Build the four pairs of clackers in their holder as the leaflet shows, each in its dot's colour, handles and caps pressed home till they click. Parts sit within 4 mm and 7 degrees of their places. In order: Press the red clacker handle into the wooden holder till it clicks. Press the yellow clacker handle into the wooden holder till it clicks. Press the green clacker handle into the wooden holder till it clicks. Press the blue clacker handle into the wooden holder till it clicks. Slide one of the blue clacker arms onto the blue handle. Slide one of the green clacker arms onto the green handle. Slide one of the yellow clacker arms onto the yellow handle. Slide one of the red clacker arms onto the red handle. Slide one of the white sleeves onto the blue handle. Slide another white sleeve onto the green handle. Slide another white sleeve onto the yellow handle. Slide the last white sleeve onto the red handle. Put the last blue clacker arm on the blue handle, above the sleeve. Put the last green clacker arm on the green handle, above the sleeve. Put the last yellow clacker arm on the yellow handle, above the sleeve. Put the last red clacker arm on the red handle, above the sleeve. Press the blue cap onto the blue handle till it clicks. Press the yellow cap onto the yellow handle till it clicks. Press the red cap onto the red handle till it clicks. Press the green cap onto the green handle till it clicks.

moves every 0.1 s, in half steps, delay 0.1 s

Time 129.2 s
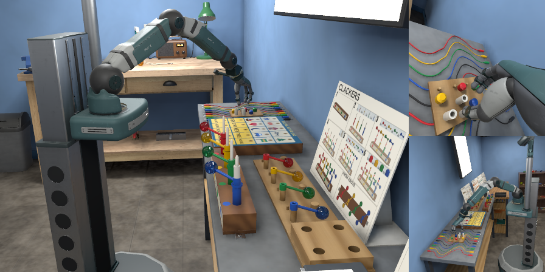C519 R543620722500600500572500569039t515520624i524574625m506574625e469524646

hold
hold
R500506500500500500500t500505500i500496500m500495500
R500514500
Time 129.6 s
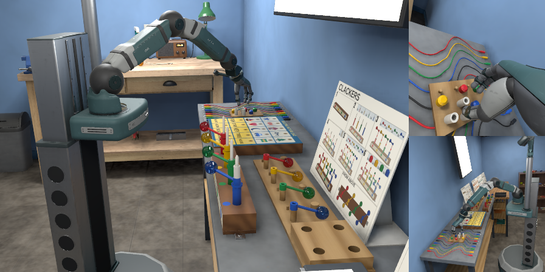C519 R543620723500600500572500569039t515520624i524574625m506574625e469525647

R500524500i500496500m500495500
R500530500t500504500i500496500m500495500
R500528498t500504500i500496500m500495500
R500518498i500496500m500495500
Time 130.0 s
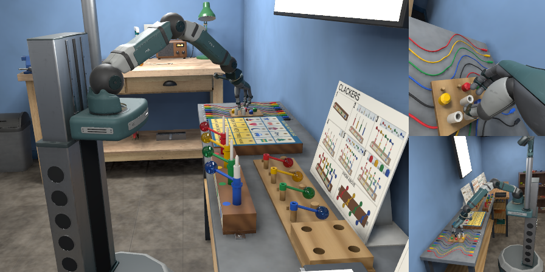C519 R543625723500600500572500569029t515525624i524569625m506568626e470527648

R500508500t500504500i500496500m500495500
R500504500t500504500i500496500m500495500
Rt500504500i500496500m500495500
Rt500504500i500496500m500494500
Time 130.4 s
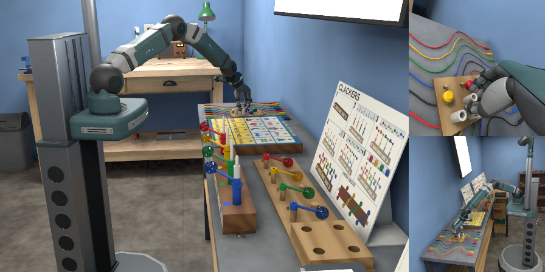C519 R543627723500600500572500569019t515529624i524564625m506562626e471529648

Rt500504500i500496500m500494500
Rt500504500i500496500m500494499
Rt500499500i500496500m500499499
R500498500i500495500
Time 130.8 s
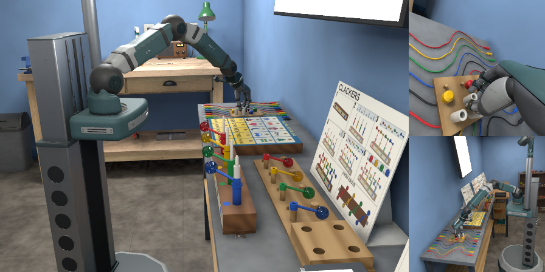C519 R543628723500600500572500569011t516532625i524559625m506557626e471529648

R500486500i499495500
R500472498i499495500
R499456496t500506499i499499500m500498500
R498444490t501510498i499499499m500497499
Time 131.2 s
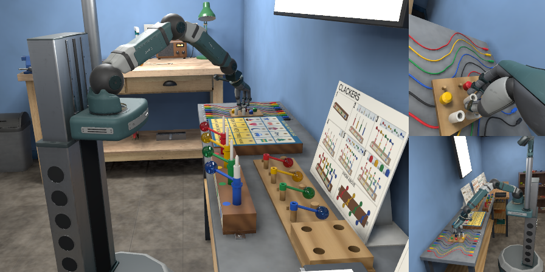C519 R543625723500600500572500569010t515530625i524555626m506557625e470527647

R495442468502504500500
R491442445503506497500t501509498i499497498m500496498
R488450421503508497500i499495498
R485460403501510498500t500509497m500495497
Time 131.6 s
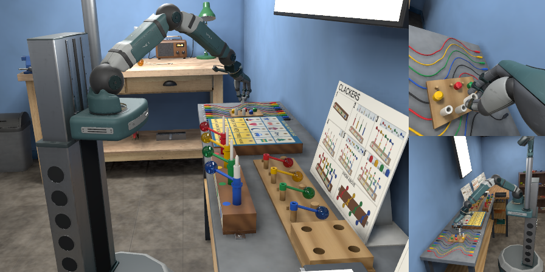C519 R542613716502600502574498568008t516534624i524556625m506557625e466517642

R486472395501512498500t500511496i499494498m500494497
R487478392501512498500t501512496
R489480390501514498500m499493497
R490482387500516498500
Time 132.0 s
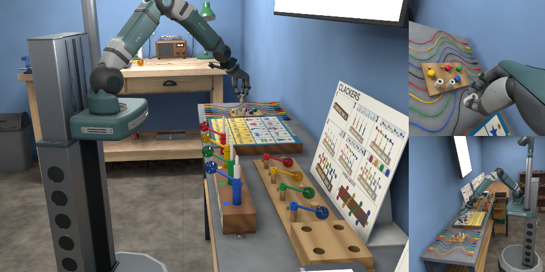C519 R539606695505600503579494561007t515534624i524555625m507557625e460503629

R490484387500516500500
R490486387500516500500
R490486387500518500500
R492486387500520500500
